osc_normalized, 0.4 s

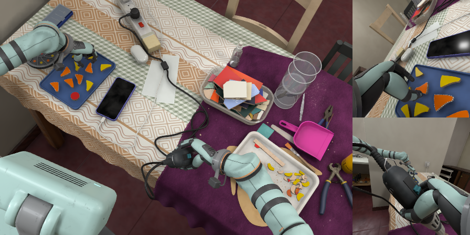R 453 -32 160, -49 44 -75, 48 86 19, 22, tips 13 17 103, 17 54 106, 2 49 104. L 553 434 48, 0 0 -100, -92 39 0, 15, tips 13 -20 105, 13 -59 106, 5 -36 63. Base. Camera 126 -202 1155, 38 23 -90, 63 -77 7

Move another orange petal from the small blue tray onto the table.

[0.000, 0.000, 0.000, 0.000, 0.000, 0.000, 0.84, 0.000, 0.000, 0.000, 0.000, 0.000, 0.000, 0.000, 0.000, 0.000, -0.003, 0.004, -0.061, 0.000, 0.000, 0.000, 0.62, 0.000, 0.000, 0.000, 0.000, 0.000, 0.000, 0.000, 0.000, 0.000, 0.000, 0.000, 0.000]
